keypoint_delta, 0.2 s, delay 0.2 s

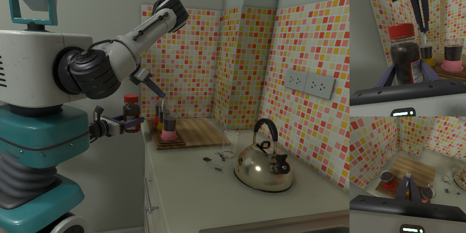R -49 236 1020, 65 67 37, 50 0 -87, 9. L -167 350 1006, 62 0 78, 78 0 -62, 74. Base. Camera 437, 2 32 95, 100 -5 0

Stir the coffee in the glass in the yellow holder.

R516488511504501492496501507 L500499500492501506508500494 B500500500
